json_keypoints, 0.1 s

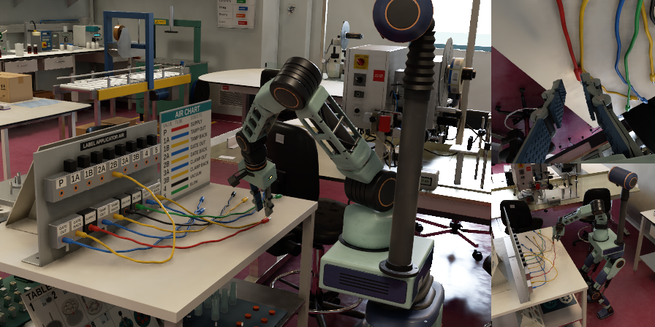R 395 -154 67, 6 -49 -87, 96 -22 19, 26. Base. Camera -333 1477 678, 42 -87 -26, -89 -45 3
{"arm": {"points": [387.5, -94.7, 171.1, 372.6, -148.6, 62.5, 416.6, -158.8, 71.3]}, "base": [0.0, 0.0, 0.000]}

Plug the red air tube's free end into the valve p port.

{"arm": {"points": [388.2, -98.0, 168.8, 373.6, -151.9, 60.2, 417.7, -161.9, 68.9]}, "base": [0.1, 0.0, 0.000]}
